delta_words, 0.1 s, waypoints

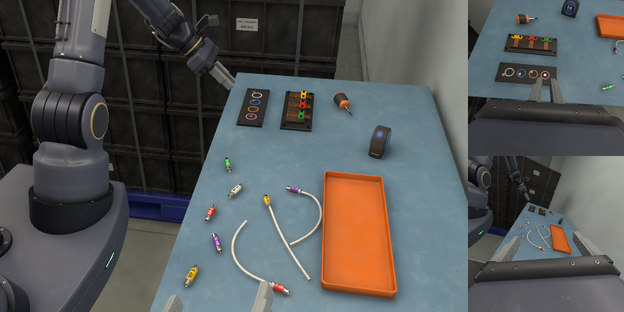R -22 455 326, 26 16 95, 89 -42 -17, 110. L -16 580 1097, 69 71 -12, -17 0 -99, 16. Camera 1488, 0 60 80, 100 1 0

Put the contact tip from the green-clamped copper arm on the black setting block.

done
